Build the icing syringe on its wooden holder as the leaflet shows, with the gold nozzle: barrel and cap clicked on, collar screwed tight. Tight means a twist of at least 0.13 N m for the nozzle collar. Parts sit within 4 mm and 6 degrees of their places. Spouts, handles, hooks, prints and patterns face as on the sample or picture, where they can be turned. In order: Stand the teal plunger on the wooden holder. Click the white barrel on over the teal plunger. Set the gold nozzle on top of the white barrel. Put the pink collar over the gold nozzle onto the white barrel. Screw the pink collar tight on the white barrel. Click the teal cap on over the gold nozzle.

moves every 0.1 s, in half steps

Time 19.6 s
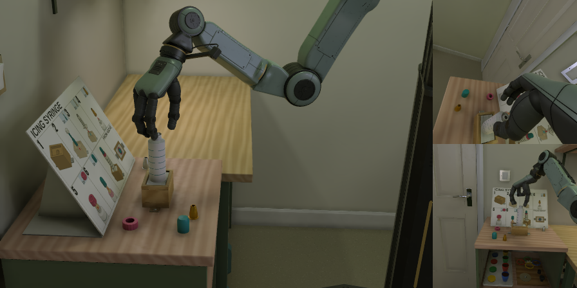C524 R467629559501600499435500424052t519520648i530592650m508591649r487549579e553614604

R549538454502536501500r500500501
R549546456500536500500
R544554461500536500500
R541558464502536501500
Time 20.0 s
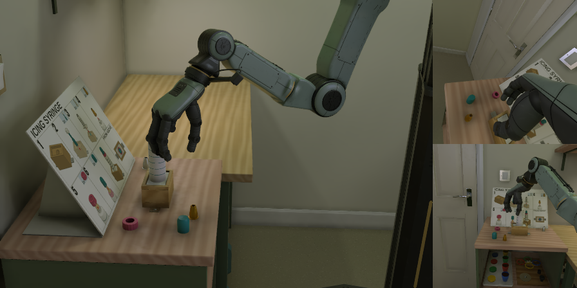C524 R477640550501600500417500445052t519520648i530592650m508591649r487549579e568620601

R537560466502536501500
R535564467499536502500
R528568473499536502500
R522568481500536500500
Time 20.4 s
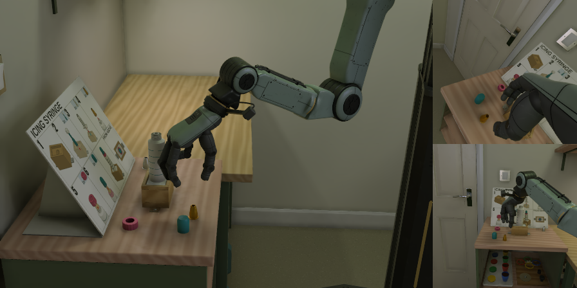C524 R484654543500600500404500470052t519520648i530592650m508591649r487549579e580623601

R514558489500530500500
R507544494500520500500
R503524499500510500500
R500508500
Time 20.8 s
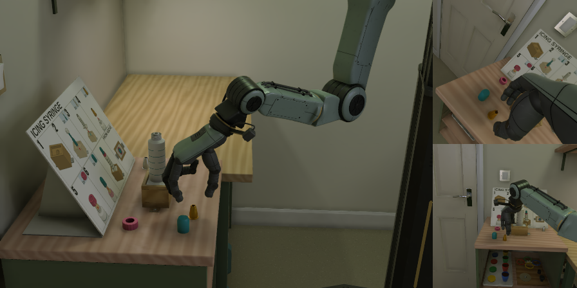C524 R486662542500600500401500483052t519520648i530592650m508591649r487549579e583624601

hold
hold
R500514496t500501500i500499500m500499500
R500528491t500505500i500496500m500496500
R501538494i500496500m500496500
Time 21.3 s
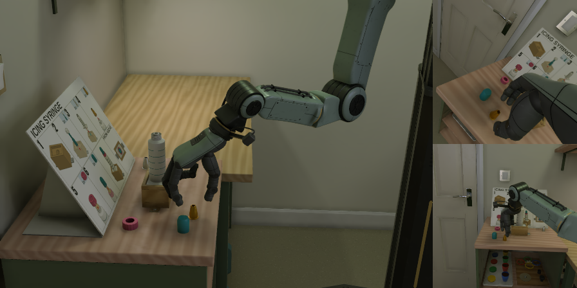C524 R486665541500600500401500483049t519522648i530590650m508590649r487549579e583624601

R500538496i500496500m500496500
R501534498t500503500i500496500m500496500
R500524500t500503500i500496500m500496500
R500512500t500503500i500496500m500496500
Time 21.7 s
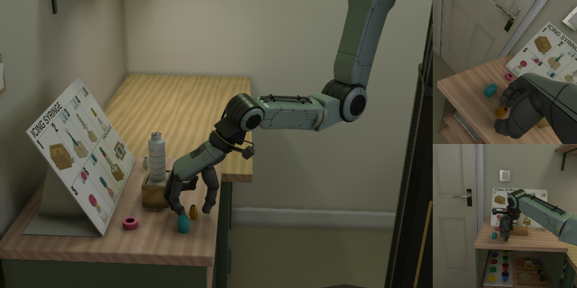C524 R485672541500600500401500483040t519526648i530585650m508585649r487549579e583624601

Rt500503500i500496500m500496500
Rt500504500i500496500m500496500
Ri500496500m500496500
Rt500504500i500496500m500496500
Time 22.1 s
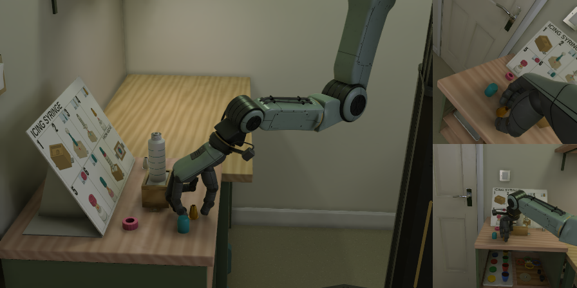C524 R485673541500600500401500483030t520530648i530580650m508579649r487549579e583624601

Rt500504500i500496500m500496500
Rt500504500i500496500m500496500
Rt500504500i500496500m500496500
Rt500504500i500496500m500496500
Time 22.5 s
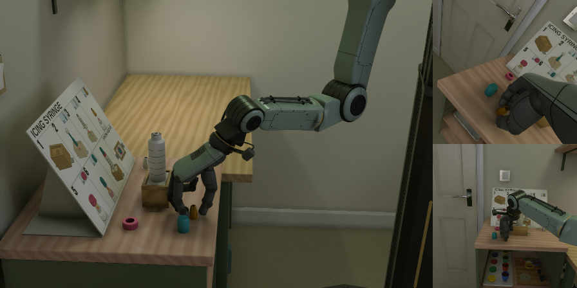C524 R485673541500600500401500483020t520535648i530574650m508574650r487549579e583624601

Rt500504500i500496500m500496500
Rt500504500i500496500m500496500
Rt500504500i500496500m500496500
Rt500499500i501500500m500496500
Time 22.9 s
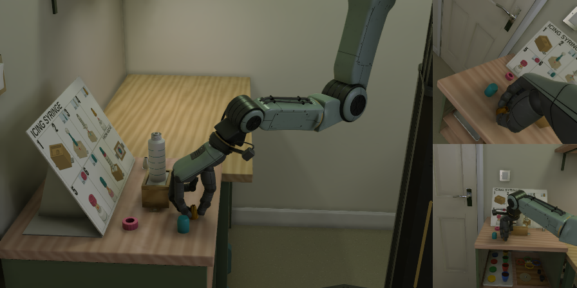C524 R485673541500600500401500483012t520538649i531570650m508570650r487549579e583624601

Rt500502499i500499499m500500499
R500498500t500507498i499498499m500499499r500500498
R500476500500498500500t500510498i499496499m500498499r500500496
R499450502500494500500t500507498i499497499
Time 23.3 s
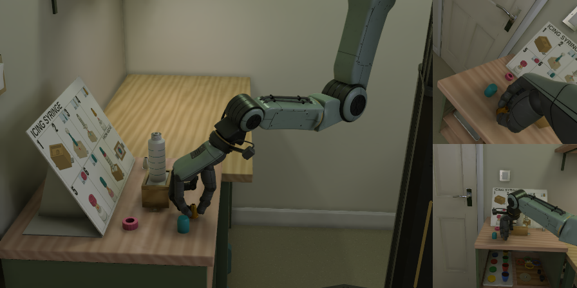C524 R485671541500600500402500483011t520540648i531570650m508570650r487549577e583624601

R497424503500490500500i500496499r500500497
R495408506500486500500t501506498m500496498r500500497
R488400512500484500500t501508498i499496499r500500497
R481400518501482498500t501509498i499495499m500495498r500501497
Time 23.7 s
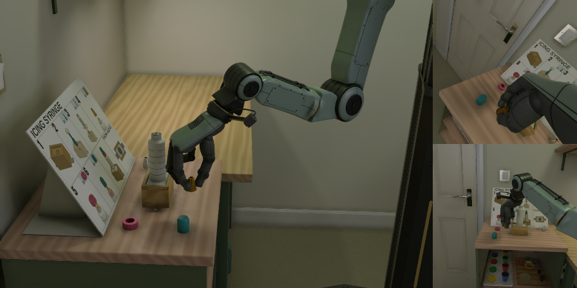C524 R484652542499600500404499473010t520540648i531569650m508569650r487549573e580623600

R473400525501482498500r500501497
R467406533501484498500r500501497
R458416544501484498500r500501497
R448426551500482500500
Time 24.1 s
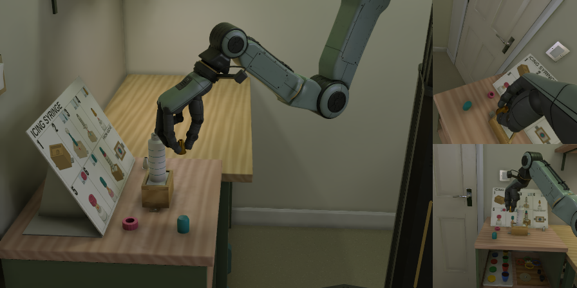C524 R477631549500600500408500461010t520540648i531569650m508569650r486550569e568620598

R439446560500484500500i499496498r500501498
R438468564501486498500
R450494552501488498500
R467516533500490500500
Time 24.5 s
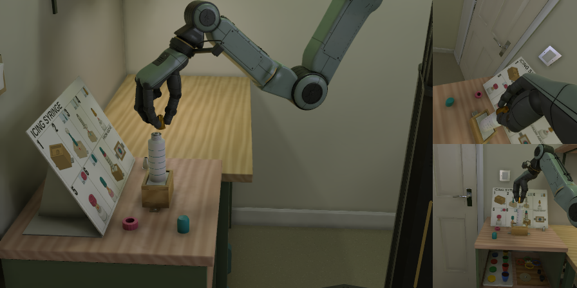C524 R464624562501600500413501450010t520540648i531569650m508569650r486551567e556615601

R484516515
hold
R502500501501500503500
R502500501
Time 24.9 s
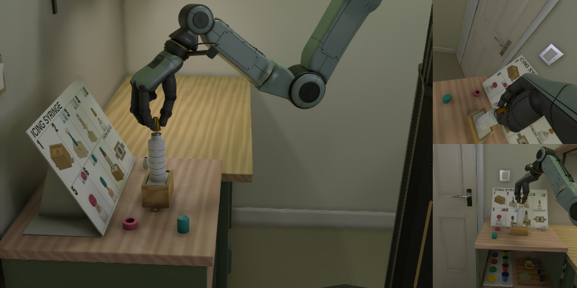C524 R462626564500600500415500448010t520540648i531569650m508569650r486551567e555615602

R500500500
hold
R501508498
R501516498
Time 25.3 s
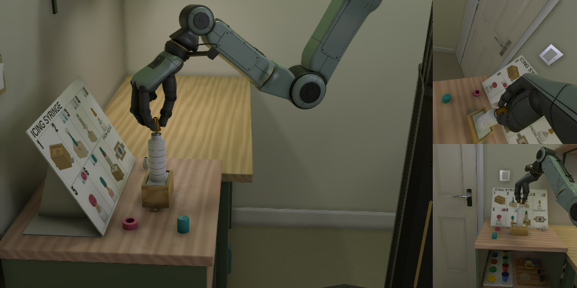C524 R462626564500600500415500448010t520540648i531569650m508569650r486551567e556615602

R501520498
R500516500
R500510500
hold
